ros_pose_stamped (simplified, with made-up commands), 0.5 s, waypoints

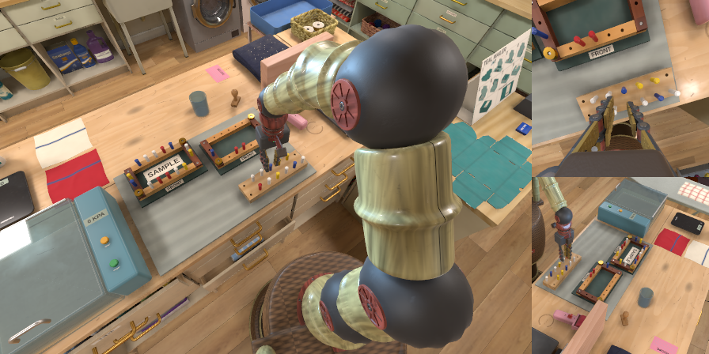R 506 52 123, 1 1 -100, 13 -99 -1, 26. Camera 41 177 841, 49 -11 -86, -22 -97 0
pose: {position: {x: 0.5056, y: 0.0516, z: 0.1234}, orientation: {x: -0.998, y: -0.067, z: -0.006, w: 0.005}}
gripper: {position: 0.0258}

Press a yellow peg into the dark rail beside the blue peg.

pose: {position: {x: 0.4908, y: 0.0283, z: 0.1011}, orientation: {x: -0.996, y: -0.089, z: 0.000, w: 0.002}}
